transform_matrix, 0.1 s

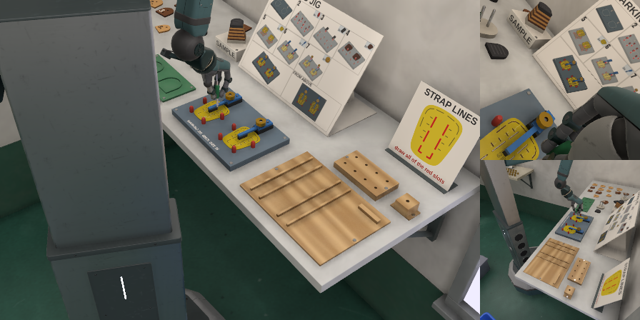R 314 -285 923, 0 0 -100, 64 -77 0, 2, tips 16 38 124, 24 52 126, 6 57 125. Base. Camera -922 -91 1823, 72 -15 -67, -19 -98 2
matrix: 0.772 0.635 -0.001 0.314 0.635 -0.772 0.000 -0.285 -0.001 0.000 -1.000 0.923; gripper: 0.002; thumb: 0.016 0.038 0.124; index: 0.024 0.052 0.126; middle: 0.006 0.057 0.125
base: 0.000 0.000 0.000

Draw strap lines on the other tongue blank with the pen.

matrix: 0.817 0.576 -0.001 0.283 0.576 -0.817 0.001 -0.292 -0.001 -0.001 -1.000 0.922; gripper: 0.000; thumb: 0.015 0.045 0.122; index: 0.024 0.051 0.125; middle: 0.006 0.052 0.122
